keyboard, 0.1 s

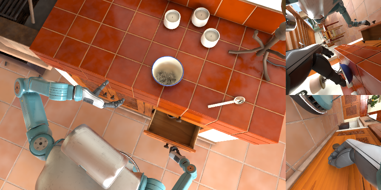R 213 1487 17, 21 82 53, -93 0 37, 0, tips 15 41 124, 21 50 126, 4 49 124. L -133 882 251, 71 42 56, -62 0 78, 95, tips 15 8 124, 21 -102 126, 5 -102 126. Camera 1857, -1 97 26, 100 1 0

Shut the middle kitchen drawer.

R> d6 w14
